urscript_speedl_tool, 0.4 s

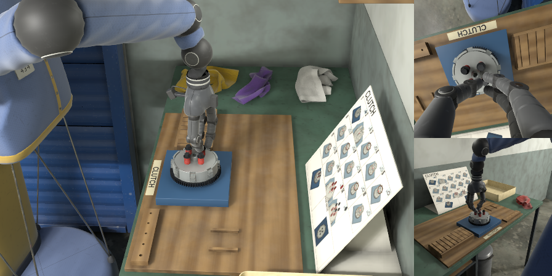R -41 878 1291, 0 100 0, 37 0 93, 0, tips 0 -11 177, 15 8 179, -15 12 179. Base. Camera 1805, -2 56 83, 100 3 0

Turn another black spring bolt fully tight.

speedl(in_tool([0.003, 0.000, 0.013, 0.00, 0.01, 0.32]), a=5)
rq_move(255)
set_thumb([0.000, 0.011, -0.010])
set_index([0.000, -0.010, -0.006])
set_middle([0.000, -0.019, -0.007])
set_base([0.000, 0.000, 0.000])
